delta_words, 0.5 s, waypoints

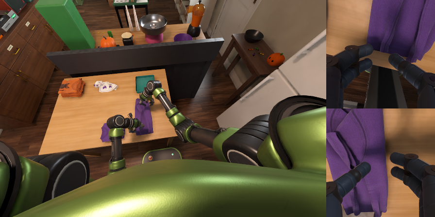R -127 792 425, 0 100 0, 98 0 22, 27, tips 0 -23 146, 12 22 147, -12 22 147. L -190 793 215, 0 100 0, 95 0 31, 22, tips 0 20 146, 12 -19 147, -12 -19 147. Base. Camera 882, 0 90 44, 100 0 0

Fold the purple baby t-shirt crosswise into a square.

R right 29 down 4 near 109 tipaway 5 ccw 27 tipleft 5 open 2t500500500i500502500m500501500 L left 15 down 5 near 2 ccw 32 tipright 4 open 5t500503500i500497500m500497500
